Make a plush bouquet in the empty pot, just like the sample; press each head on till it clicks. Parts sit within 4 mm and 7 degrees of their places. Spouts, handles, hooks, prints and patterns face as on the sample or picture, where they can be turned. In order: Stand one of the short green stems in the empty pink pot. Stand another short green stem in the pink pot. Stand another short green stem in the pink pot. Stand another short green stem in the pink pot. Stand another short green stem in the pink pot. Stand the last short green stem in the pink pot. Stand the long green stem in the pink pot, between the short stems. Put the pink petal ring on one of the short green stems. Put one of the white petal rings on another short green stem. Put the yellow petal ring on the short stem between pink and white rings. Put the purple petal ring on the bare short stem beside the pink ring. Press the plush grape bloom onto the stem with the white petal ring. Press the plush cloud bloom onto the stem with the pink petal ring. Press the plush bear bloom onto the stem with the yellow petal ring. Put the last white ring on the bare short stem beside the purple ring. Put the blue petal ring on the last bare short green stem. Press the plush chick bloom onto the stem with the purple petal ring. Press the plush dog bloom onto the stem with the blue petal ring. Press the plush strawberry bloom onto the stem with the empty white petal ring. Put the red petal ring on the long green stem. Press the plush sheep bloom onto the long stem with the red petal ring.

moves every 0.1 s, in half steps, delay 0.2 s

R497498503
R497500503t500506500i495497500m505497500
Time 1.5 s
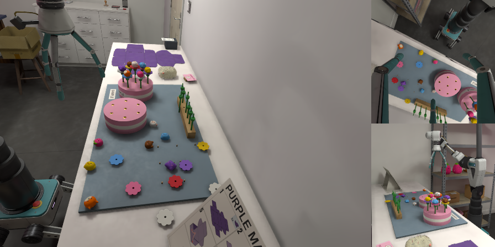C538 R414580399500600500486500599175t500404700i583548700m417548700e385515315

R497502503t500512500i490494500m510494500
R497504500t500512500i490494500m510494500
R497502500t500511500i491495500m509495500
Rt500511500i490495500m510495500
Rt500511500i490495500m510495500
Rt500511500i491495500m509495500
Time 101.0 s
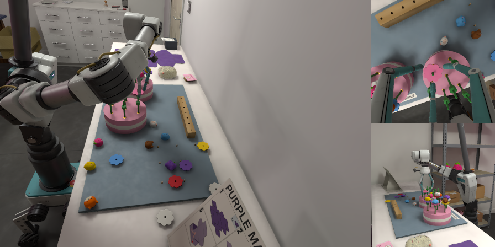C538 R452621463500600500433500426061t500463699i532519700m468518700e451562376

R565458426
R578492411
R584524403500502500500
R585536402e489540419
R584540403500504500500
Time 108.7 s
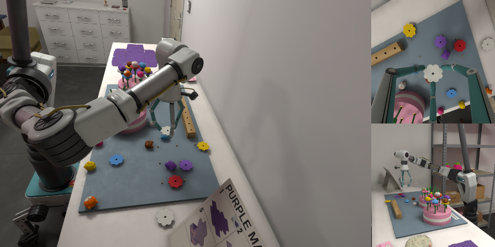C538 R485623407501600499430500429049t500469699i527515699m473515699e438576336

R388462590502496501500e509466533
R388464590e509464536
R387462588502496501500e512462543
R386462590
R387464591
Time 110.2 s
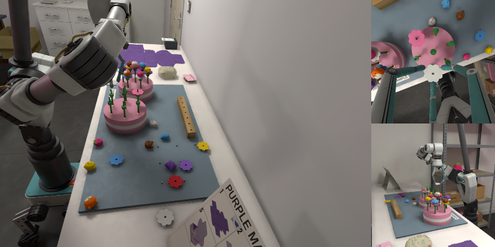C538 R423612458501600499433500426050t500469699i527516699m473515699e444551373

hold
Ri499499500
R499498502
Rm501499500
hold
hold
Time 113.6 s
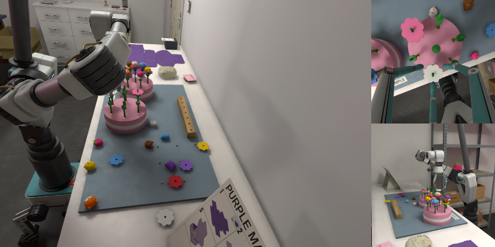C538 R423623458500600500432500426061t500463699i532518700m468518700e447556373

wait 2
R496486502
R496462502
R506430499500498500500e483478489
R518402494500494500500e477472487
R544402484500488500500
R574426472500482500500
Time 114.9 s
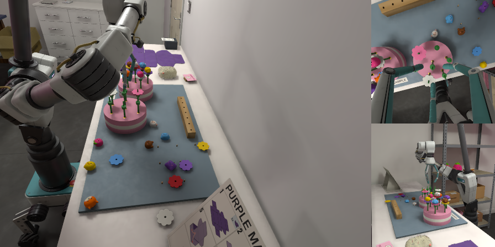C538 R446607449499600500447500415061t500463699i532518700m468518700e446558365

R621536456500470497500e497526459
R619534455500468497500e503530471
R621536456500466500500e509538476
R623536456498466499500e514540483
R621534456500466497500e515538491
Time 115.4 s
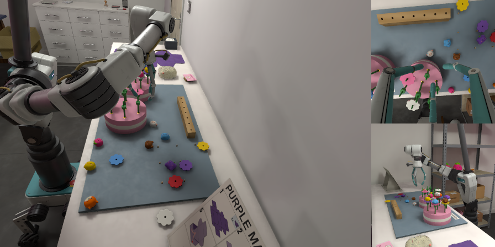C538 R472615439499600500467500406061t500463699i532518700m468518700e446565358

R619534455500468497500e515538497
R621534456500468497500e514534501
R619534455500468497500
R621534456500468497500
R621536456498470499500
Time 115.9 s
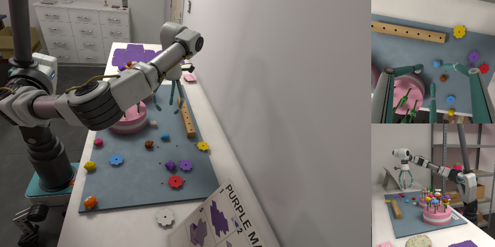C538 R495622430499600500487500401061t500463699i532518700m468518700e449572357

R621536456498472499500
R617542458500474497500
R611554459500476497500
R596574464500478497500
R574594472500482497500
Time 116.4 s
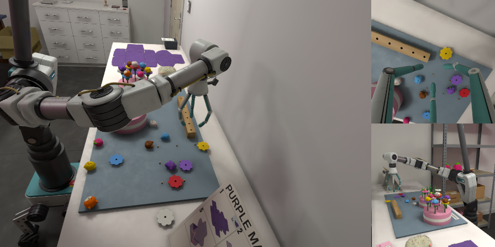C538 R523632420499600500509500400061t500463699i532518700m468518700e454577364

R548600482500488497500
R526590490
R510564498
R502536501
hold
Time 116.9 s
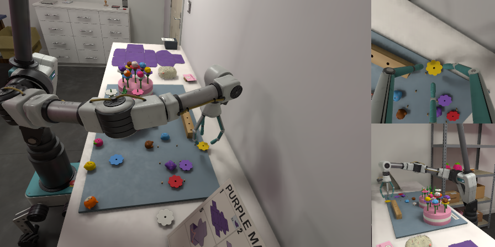C538 R531650417500600500516500401061t500463699i532518700m468518700e457587367

hold
hold
hold
R497496500
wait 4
R496496502
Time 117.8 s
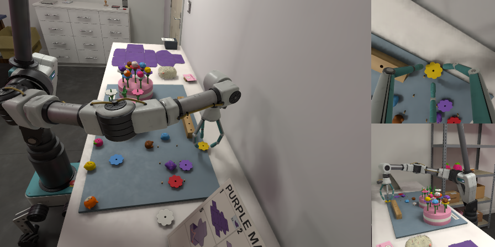C538 R531651417500600500516500401061t500463699i532518700m468518700e457588367

hold
hold
R497496500
hold
hold
R494508501
R494518501500498500500
R494526501
R497524500
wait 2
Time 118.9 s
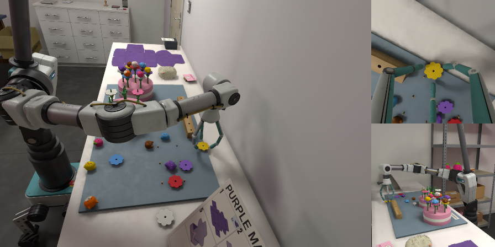C538 R531654416500600500516500401061t500463699i532518700m468518700e457589365

R496500502
hold
hold
hold
Rt500505500i495497500m504498500
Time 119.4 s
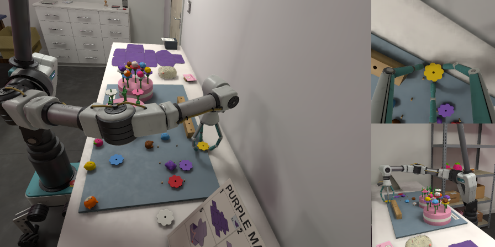C538 R531656416500600500516500401061t500463699i532518700m468518700e457590365

R499496502
Rt500505500m504497500
hold
Ri498499499m502499499
Rt500502499m502499499
Rt500502500
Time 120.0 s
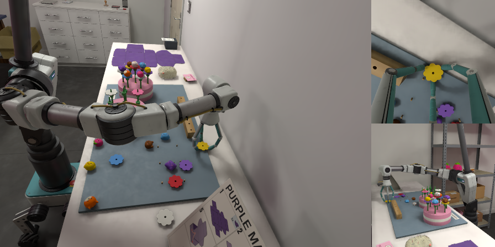C538 R531656416500600500516500401050t500468700i528516700m472516699e457590365

Ri498499500
Rt500501500
Ri498498500
R496490502
R496478502
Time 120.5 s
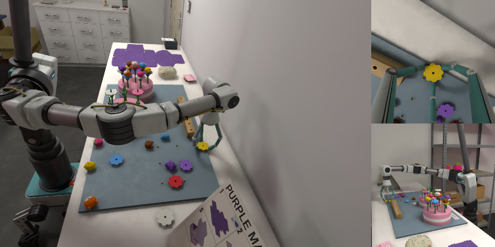C538 R531656416500600500516500401050t500469700i527516700m473515699e457590365

R491458505500502500500
R477436512
R454424525500506500500e491462495
R427420539500510500500
R404428551499516502500
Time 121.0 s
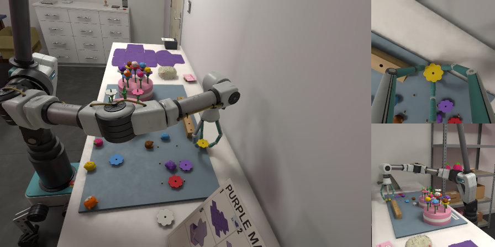C538 R529649417500600500516500401050t500469699i527516700m473515699e456586365

R391436558499518502500
R387444563499520502500
R384446563500522500500
R384446563500524500500i498499500
R383448562502526501500
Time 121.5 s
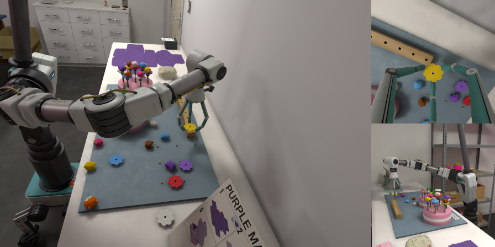C538 R510636428500600500504500400050t500469699i527516700m473515699e453578361

R383448562500526503500e492466509
R384448563500526503500m501500500
R384448563499526502500
R383448565499528502500
R384448563502528501500
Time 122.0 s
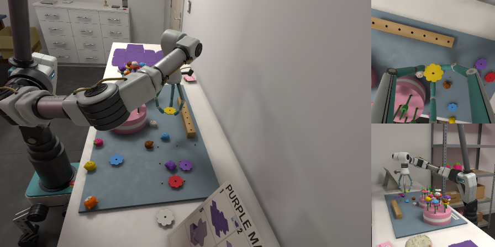C538 R484624442500600500484500401050t500469699i527516700m473516699e451571362

R384448563502526501500
R384448563502524501500e490454538
R384448563499522502500
R384450563499522502500
R383452565500520500500
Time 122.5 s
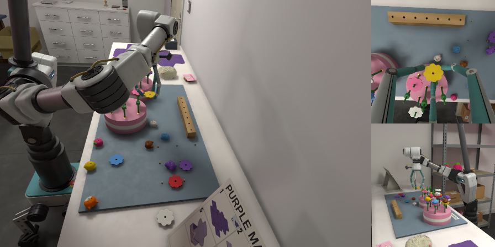C538 R463615454500600500468500405050t500469699i527516700m473516699e449561370

R387470560502516501500
R395496556502512501500
R415524544500508503500
R448542530m501499500
R473540514
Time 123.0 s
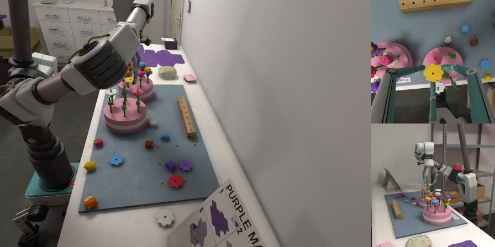C538 R440609467500600500456500410050t500469699i527516700m473516699e447553381

R489528504
Rm502499500
Ri498499499
hold
Rm501500500
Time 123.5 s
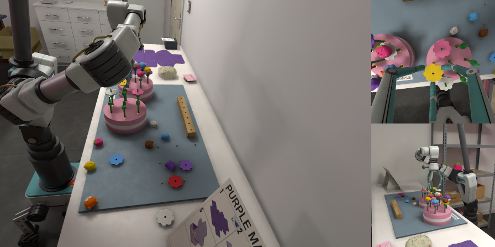C538 R435615469499600500455500411050t500469699i527516700m473515699e448555383

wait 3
Rm502499500
R500498503
hold
hold
R497500503
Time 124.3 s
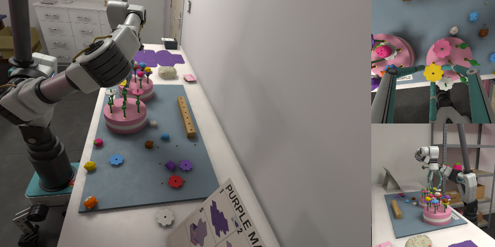C538 R435615469499600500455500411050t500469699i527516699m473515700e448555383

hold
Rm501500500
Ri499499500
R496500502
R494502501500496500500e498498493
R494508501e501502493
R494512501
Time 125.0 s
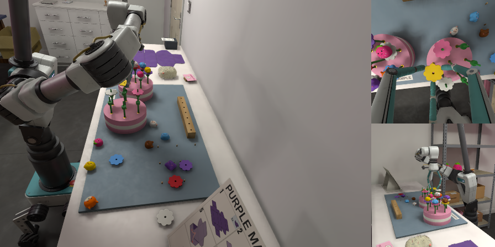C538 R435616470499600500456500410050t500469699i527516700m473516700e448555383

R496522502500498500500
R499532502
R499534502
R497526500
R497514500
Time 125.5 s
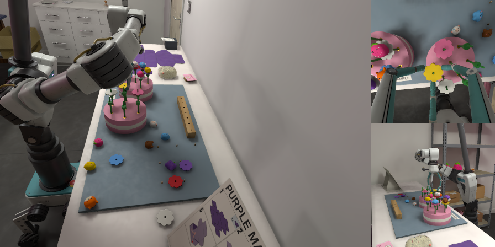C538 R435621469499600500457500410050t500469699i527516700m473516700e449557382

hold
hold
R497500503
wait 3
Rt500501500
Rt500501500i499500500m501500500
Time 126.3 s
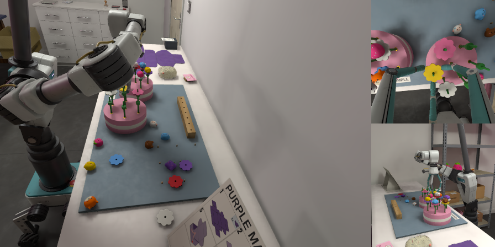C538 R435623469499600500457500410051t500468699i528516700m472516700e450558382

Rt500499500i501500500m499500500
Rt500498500i501501500m499501500
Rt500497500i502501500m498501500
Rt500497500i503502500m497502500
Rt500496500i504502500m496502500
hold
hold
Rt500499500
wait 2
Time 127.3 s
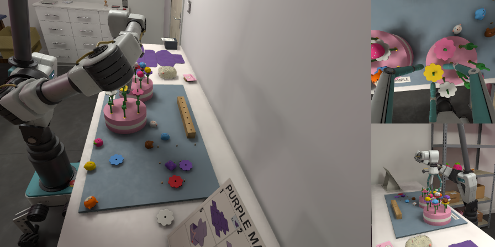C538 R435623469499600500457500410061t500463699i532519700m468518700e450558382

R497494500
R497472500
R498444499
R509412489500508497500
R523398475498516499500
R549418449498526499500
R568454426500532500500e484500425
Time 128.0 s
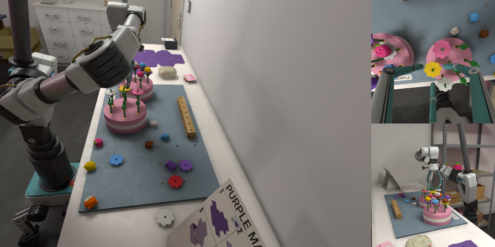C538 R437611468500600500454500411061t500463699i532519700m468518700e447553381

R583498410500536500500e488518410
R588524404500540500500e491534403
R588538404498544499500e493542410
R590542405498546499500e491542416
R590544405498548499500
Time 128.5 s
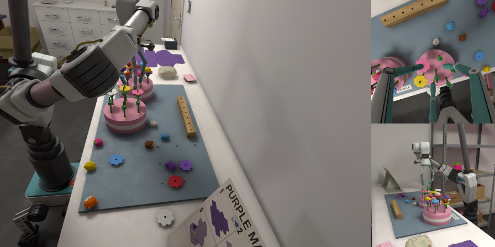C538 R455610448500600500430500428061t500463699i532519700m468518700e444557364

R590542405498550499500
R588544407498552499500
R590544405498552499500
R588544407498552499500
R587542406498552499500e483534448
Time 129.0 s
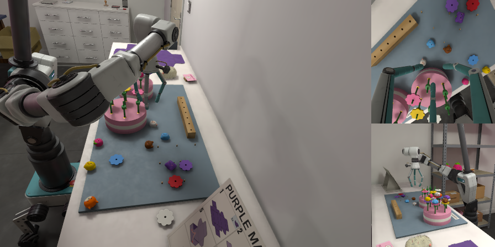C538 R472619430500600500411500455061t500463699i532519700m468518700e442565349

R587544406498550499500e486530457
R590544405498548499500
R590542405498546499500
R590544405498544499500
R588546407498540499500
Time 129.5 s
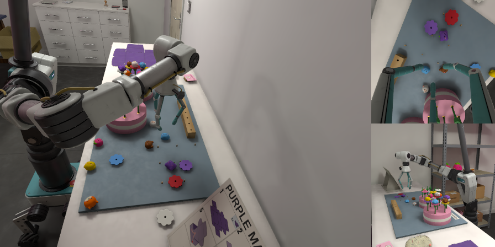C538 R491628410499600500401499489061t500463699i532519700m468518700e439571340

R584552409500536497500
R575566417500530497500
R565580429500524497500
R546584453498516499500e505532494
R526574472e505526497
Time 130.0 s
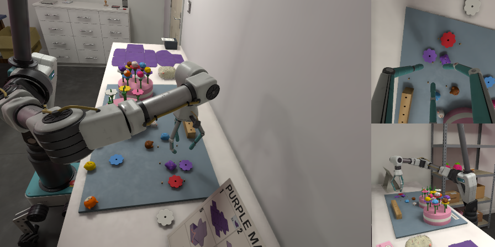C538 R508641391499600500401499514061t500463699i532519700m468518700e439579336

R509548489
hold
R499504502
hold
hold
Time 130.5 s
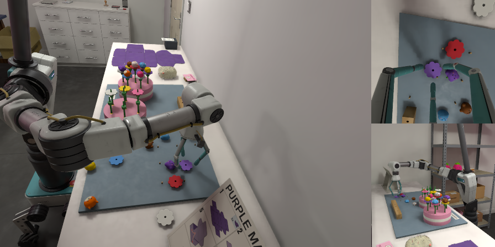C538 R512651387500600500402500518061t500463699i532519700m468518700e439582335

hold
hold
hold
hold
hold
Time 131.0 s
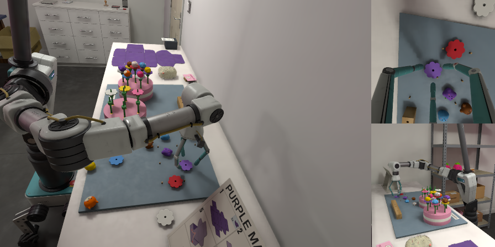C538 R512651387500600500402500518061t500463699i532519700m468518700e439582335

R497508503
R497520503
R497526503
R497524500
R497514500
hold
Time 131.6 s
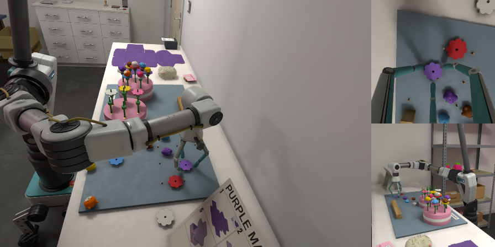C538 R512655388500600499402500518061t500463699i532519700m468518700e440583335

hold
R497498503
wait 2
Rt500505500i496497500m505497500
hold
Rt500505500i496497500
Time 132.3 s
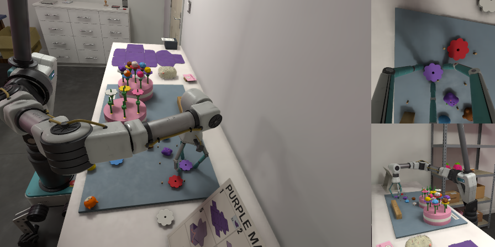C538 R512656388500600500402500518060t500464699i532518700m469518700e440584335

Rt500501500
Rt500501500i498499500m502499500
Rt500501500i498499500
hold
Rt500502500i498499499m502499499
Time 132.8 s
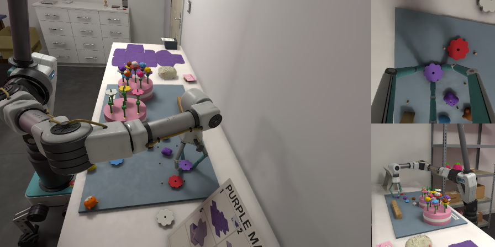C538 R512656388500600500402500518050t500468699i528516700m473515700e440584335

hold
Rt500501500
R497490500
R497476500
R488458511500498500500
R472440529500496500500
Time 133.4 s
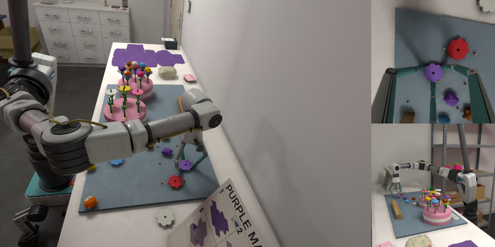C538 R512656387500600499402500518050t500469700i527516699m473515699e439584335

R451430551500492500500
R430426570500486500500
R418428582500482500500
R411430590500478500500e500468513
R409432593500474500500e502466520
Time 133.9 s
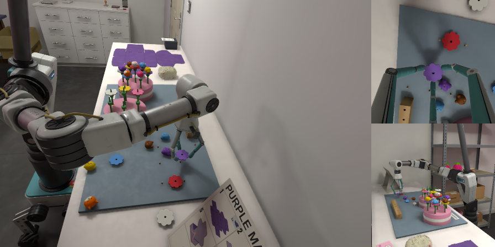C538 R503642397500600500401500511050t500469700i527516699m473515699e438578336

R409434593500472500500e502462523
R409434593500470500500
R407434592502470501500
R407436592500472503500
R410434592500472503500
